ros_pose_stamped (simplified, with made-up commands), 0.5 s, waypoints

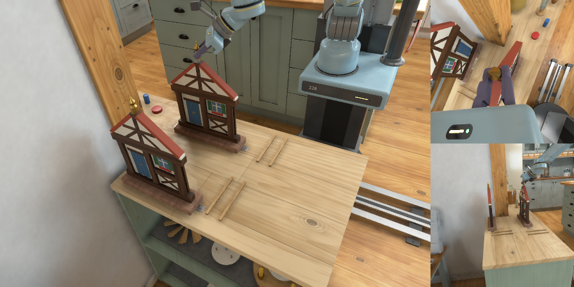R 553 -303 331, 39 -67 -64, -86 -51 0, 17. Base. Camera 1226 212 716, -60 -44 -67, -52 85 -9
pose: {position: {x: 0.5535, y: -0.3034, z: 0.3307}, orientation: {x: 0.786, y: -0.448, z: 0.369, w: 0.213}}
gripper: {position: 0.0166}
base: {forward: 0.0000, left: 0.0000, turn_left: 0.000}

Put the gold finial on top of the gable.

pose: {position: {x: 0.5538, y: -0.3037, z: 0.3289}, orientation: {x: 0.786, y: -0.448, z: 0.369, w: 0.213}}
gripper: {position: 0.0001}
